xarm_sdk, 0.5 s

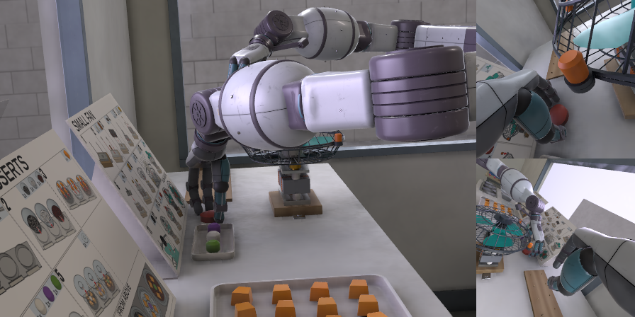R 774 -287 206, 18 29 -94, 52 79 34, 10, tips 22 37 153, 24 80 155, 8 54 93. L 839 -8 22, 0 -1 -100, -48 88 -1, 57, tips 21 -19 153, 34 -97 155, 9 -97 154. Base. Camera 707 1263 386, 5 -98 -20, -100 -4 -5
right.set_servo_cartesian([773.6, -287.4, 205.6, 160.2, -0.3, 146.8])
right.set_gripper_position(68)
right.move_thumb(21.7, 36.8, 153.3)
right.move_index(23.5, 79.5, 154.7)
right.move_middle(8.3, 54.1, 93.0)
left.set_servo_cartesian([839.0, -8.1, 22.5, -179.6, 0.0, -151.4])
left.set_gripper_position(406)
left.move_thumb(21.5, -19.5, 153.1)
left.move_index(33.7, -96.8, 154.5)
left.move_middle(8.8, -96.8, 154.3)
base.move(0.0, 0.0, 0.0)

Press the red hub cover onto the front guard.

right.set_servo_cartesian([773.8, -287.5, 205.8, 160.2, -0.3, 146.8])
right.set_gripper_position(69)
right.move_thumb(21.7, 37.0, 153.2)
right.move_index(23.4, 79.3, 154.7)
right.move_middle(8.3, 54.1, 93.1)
left.set_servo_cartesian([839.0, -8.0, 22.5, -179.6, 0.0, -151.4])
left.set_gripper_position(285)
left.move_thumb(21.6, -27.1, 153.1)
left.move_index(33.7, -86.7, 154.6)
left.move_middle(8.7, -87.0, 154.3)
base.move(0.0, 0.1, 0.0)
